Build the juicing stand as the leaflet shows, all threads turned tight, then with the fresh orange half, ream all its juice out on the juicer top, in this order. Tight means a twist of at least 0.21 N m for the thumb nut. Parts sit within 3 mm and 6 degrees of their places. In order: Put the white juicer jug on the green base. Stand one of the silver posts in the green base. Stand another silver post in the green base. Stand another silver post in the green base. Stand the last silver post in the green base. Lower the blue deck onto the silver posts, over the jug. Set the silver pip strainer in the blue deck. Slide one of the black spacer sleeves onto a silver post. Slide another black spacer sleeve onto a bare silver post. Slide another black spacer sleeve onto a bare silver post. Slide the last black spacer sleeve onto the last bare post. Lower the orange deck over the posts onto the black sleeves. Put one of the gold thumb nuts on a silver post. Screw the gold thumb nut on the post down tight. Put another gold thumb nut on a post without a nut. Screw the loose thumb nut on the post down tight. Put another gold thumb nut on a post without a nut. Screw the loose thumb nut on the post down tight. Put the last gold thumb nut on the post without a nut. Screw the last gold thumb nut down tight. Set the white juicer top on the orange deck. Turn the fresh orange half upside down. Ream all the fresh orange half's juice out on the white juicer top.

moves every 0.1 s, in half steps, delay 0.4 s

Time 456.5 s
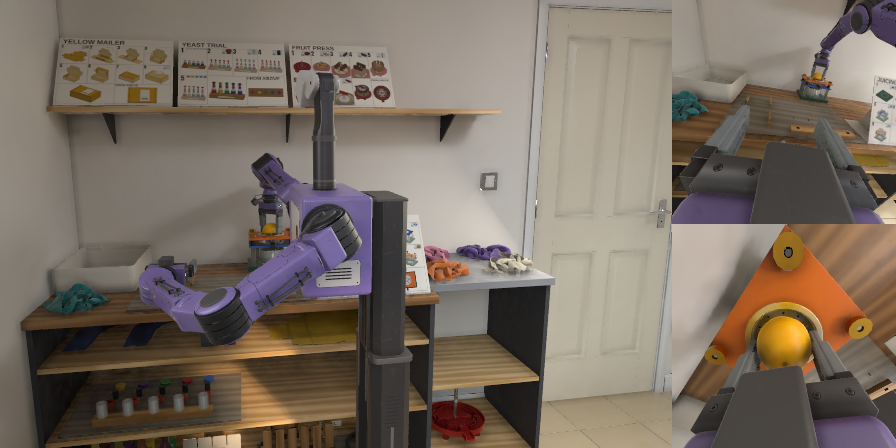C510 R428606784500600501592501461070e437533702 L383594603491500600600500509094e443589485

R501512498498362499500
R502514496496360498500
R499514497496360498500
R500514496496360498500
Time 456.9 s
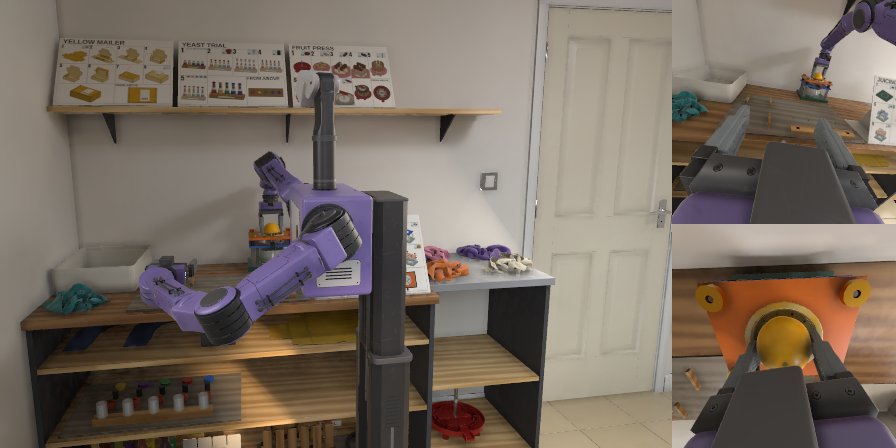C510 R428606784500600501591500542071e438531702 L383594603491500600600500509094e443589485

R500512496498362499500
R500514496498362499500
R500512494496376498500e511498505
R500514494496452498500
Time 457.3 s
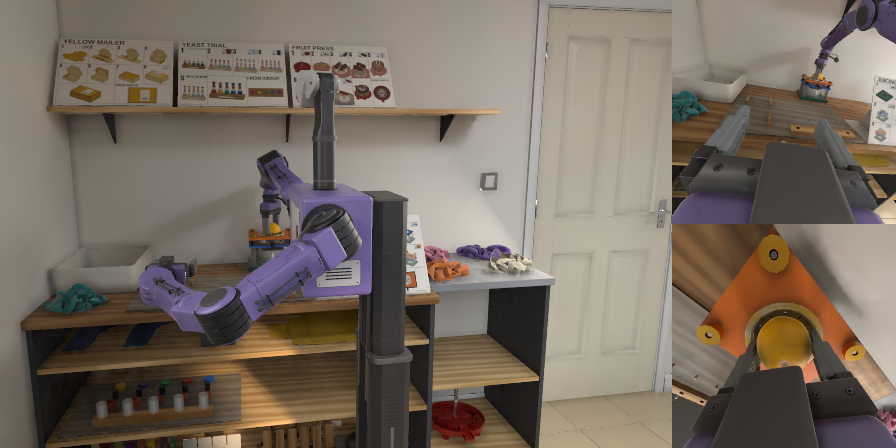C510 R429606784500600501540499592070e441530703 L383593603491500600600500509094e443589485

R502512494496542498500
R502512494496606500500
R502512494496632500500
R500512494497638501500
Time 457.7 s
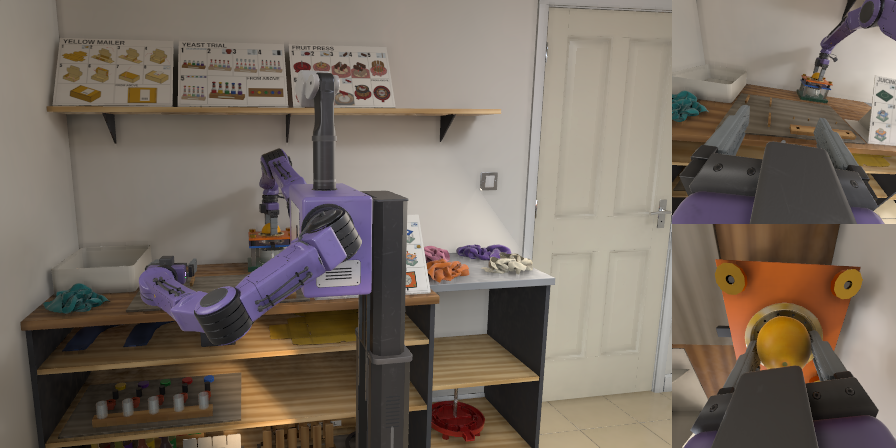C510 R428606784500600502455498589070e444528704 L383593603491500600600500509094e443589485

R500514494497638501500
R500512494497638501500
R500514494496638500500e484518498
R500512494497638501500
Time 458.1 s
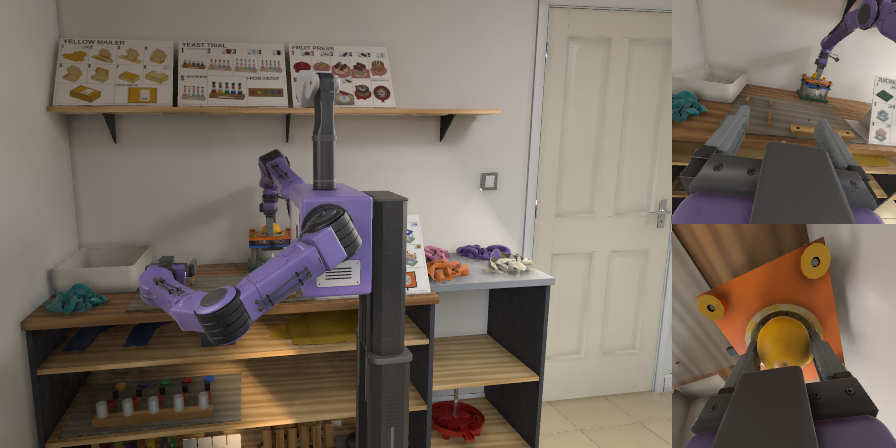C510 R428606784500600501511499599069e442529704 L383593603491500600600500509094e443589485

R500514496497638501500
R500514496497638501500
R500514496497630501500
R501514498497592501500
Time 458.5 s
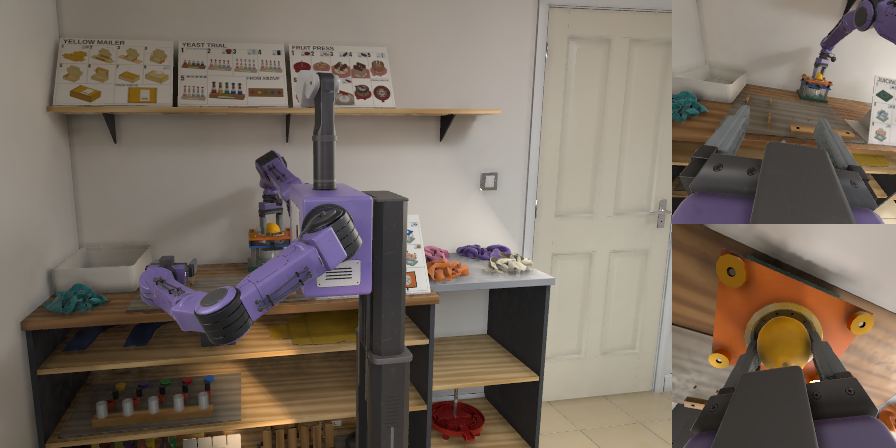C510 R429606784500600501581499558069e440530703 L383593603491500600600500509094e443589485

R502512496497548501500
hold
hold
hold
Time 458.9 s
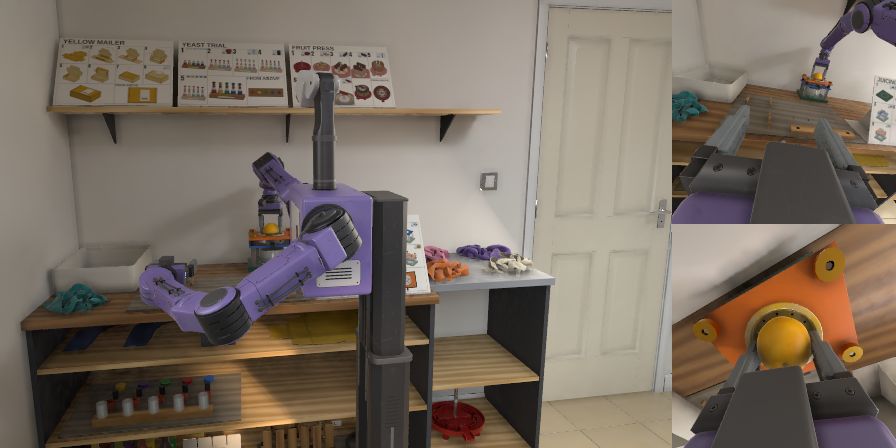C510 R428606784500600501598500482070e437532702 L383593603491500600600500509094e443589485

R501514498496548500500
R501514498497594501500e490516502
R502514496497628501500
R502514496497636501500
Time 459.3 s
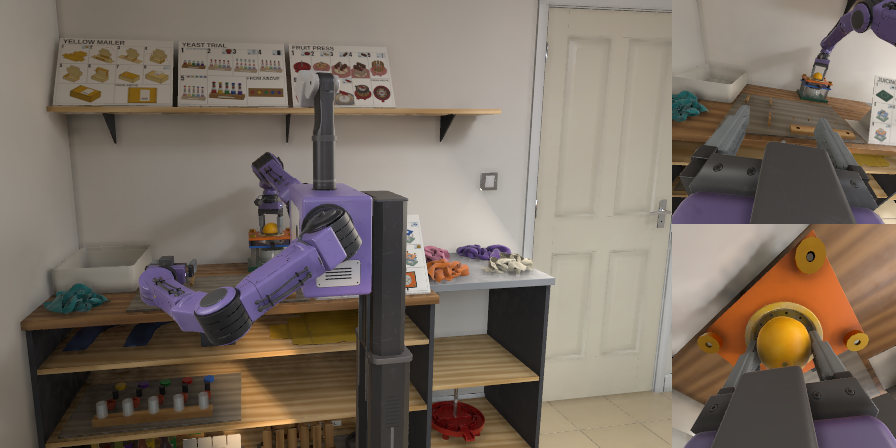C510 R428606784500600501596500471070e437532702 L383594603491500600600500509094e443589485

R502514496497638501500
R503514497496622500500 L499500502
R504514495496546500500
R502514494496458498500e501506503
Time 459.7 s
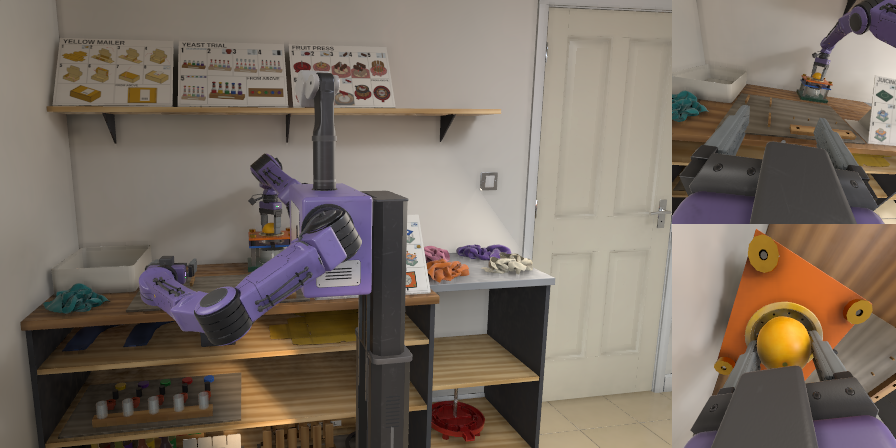C510 R428606784500600501567501426070e436533702 L383594603491500600600500509094e443589485

R502514494496394498500e502502501
R500514494496368498500e505500504
R502512496496362498500e508498506
R503514497496362498500
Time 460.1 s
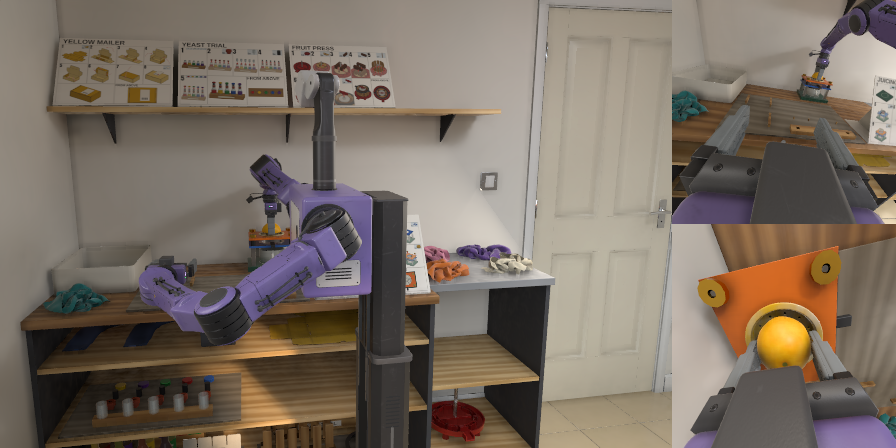C510 R428606784499600501517501401069e435534702 L383593603491500600600500509094e443589485

R502512496496362498500
R503514497498362499500
R502512496496362498500
R501514498496362498500e512498503
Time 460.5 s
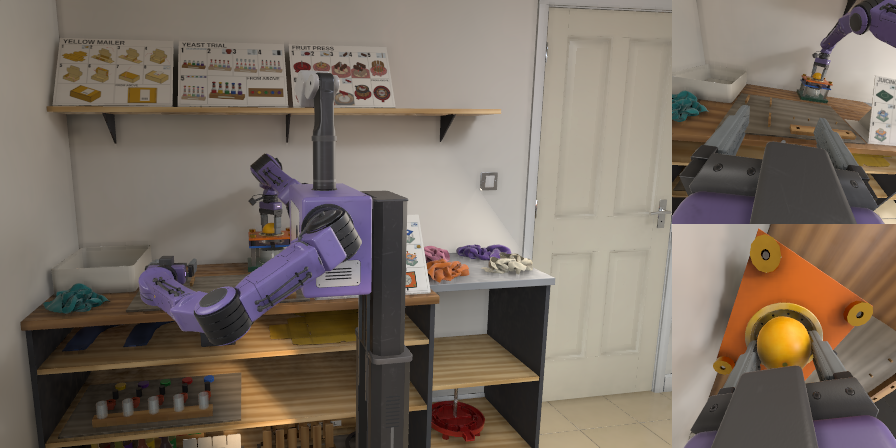C510 R428606784500600501582501443070e436533702 L383593603491500600600500509094e443589485

R501514498496360498500e510502506
R501514498498360499500e509498504
R502514496498360499500e511496505
R500514496498362499500
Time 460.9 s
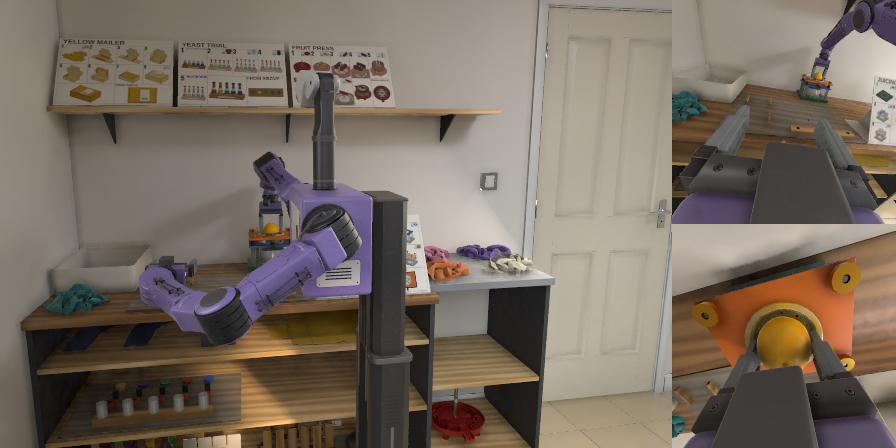C510 R428606784500600501598500522070e438531702 L383593603491500600600500509094e443589485

R502514496496362498500
R500512496496362498500
R500514496496360498500
R500512494496376498500
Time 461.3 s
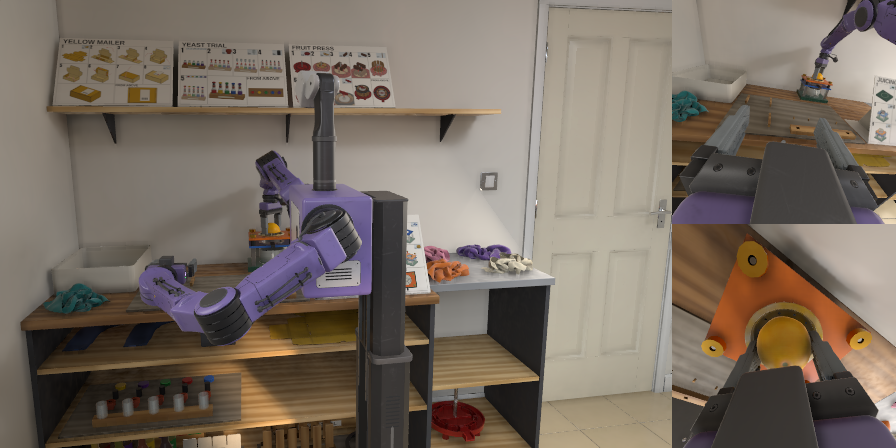C510 R428606784500600501558499582070e440530703 L383593603491500600600500509094e443589485

R500514494496454498500
R502512494498542499500
R502512494498606499500e478510495
R502512494497630501500e476514496
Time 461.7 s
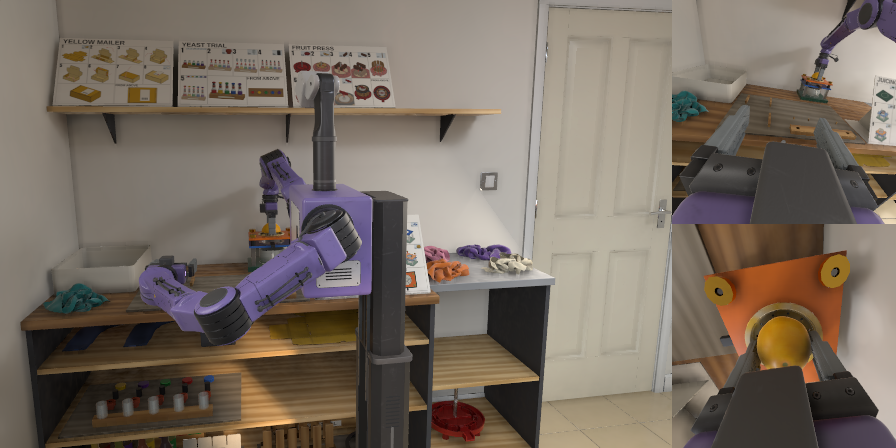C510 R428606784500600501469499595069e443529704 L383593603491500600600500509094e443589485

R500512494496638500500
R500512494496638500492
R500514494497638501500
R500512494497638501500
